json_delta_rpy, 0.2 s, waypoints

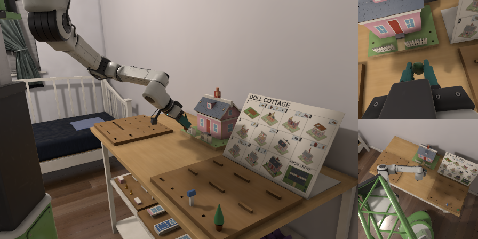R 560 -442 934, 37 -57 -73, -84 -54 0, 26. Base. Camera -625 -454 1314, 96 3 -29, 2 -100 -3

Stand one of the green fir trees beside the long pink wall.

{"arm": {"position": {"x": 55.3, "y": 5.3, "z": -0.5}, "rotation": {"roll": -0.1, "pitch": 0.0, "yaw": 0.0}, "grip": 0.00}}
